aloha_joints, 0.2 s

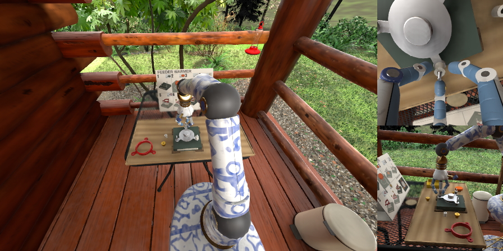R joints -3 29 5 89 -3 62 -21, 558 55 819, 1 -1 -100, 87 49 0, 29, tips 0 -23 146, 20 12 146, -20 11 146. Torso joints 353. Camera 19 137 1378, 67 -12 -73, -18 -98 0
[-0.056, 0.511, 0.082, 1.548, -0.055, 1.078, -0.363, 0.21, 0.000, -0.023, 0.146, 0.020, 0.012, 0.146, -0.020, 0.011, 0.146, 0.353]

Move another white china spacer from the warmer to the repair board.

[-0.056, 0.520, 0.081, 1.561, -0.056, 1.054, -0.361, 0.17, 0.000, -0.019, 0.146, 0.017, 0.010, 0.146, -0.016, 0.009, 0.146, 0.353]
